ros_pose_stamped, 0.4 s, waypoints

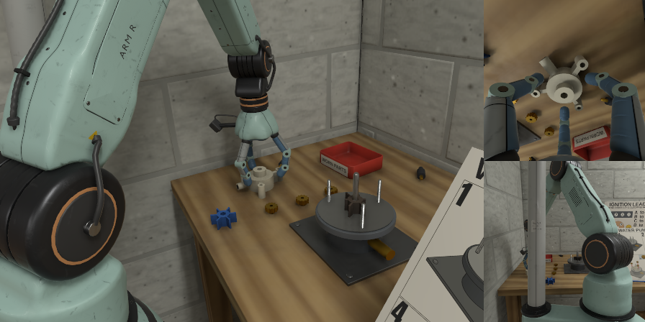R 288 365 38, 0 -1 -100, 78 62 0, 74, tips 0 -45 147, 39 22 147, -39 23 147. Base. Camera 119 -375 421, 16 89 -42, 97 -21 -9
pose: {position: {x: 0.2876, y: 0.3649, z: 0.0377}, orientation: {x: 0.433, y: 0.901, z: -0.003, w: 0.004}}
gripper: {position: 0.0738}
thumb: {thumb_x: 0.0000, thumb_y: -0.0446, thumb_z: 0.1468}
index: {index_x: 0.0392, index_y: 0.0224, index_z: 0.1469}
middle: {middle_x: -0.0387, middle_y: 0.0228, middle_z: 0.1468}
base: {forward: 0.0000, left: 0.0000, turn_left: 0.000}

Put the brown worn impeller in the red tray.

pose: {position: {x: 0.3096, y: 0.3119, z: 0.0947}, orientation: {x: 0.479, y: 0.878, z: -0.005, w: 0.001}}
gripper: {position: 0.0741}
index: {index_x: 0.0391, index_y: 0.0224, index_z: 0.1469}
middle: {middle_x: -0.0386, middle_y: 0.0228, middle_z: 0.1469}
base: {forward: -0.0002, left: -0.0001, turn_left: 0.000}
